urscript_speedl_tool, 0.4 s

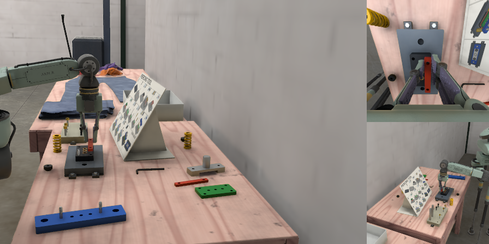R -305 413 1351, 1 100 1, 98 -1 21, 16. Base. Camera 497, 1 25 97, 100 -4 0

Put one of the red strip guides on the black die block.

speedl(in_tool([0.000, 0.000, -0.029, 0.00, 0.01, 0.00]), a=5)
rq_move(255)
set_base([0.000, 0.000, 0.000])
